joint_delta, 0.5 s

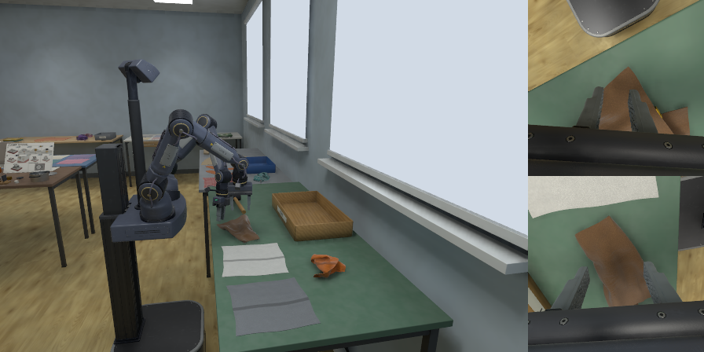R joints 8 26 11 105 -23 51 -66, 446 -203 170, 1 12 -99, -99 11 0, 66. L joints -25 52 3 111 -23 31 18, 356 -11 46, -11 -12 -99, 51 84 -15, 30. Torso joints 594. Base. Camera 312 -1622 688, 17 95 -25, 99 -17 0

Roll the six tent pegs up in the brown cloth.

R512479493499501515493496 L415499420508561470683503 B500500500
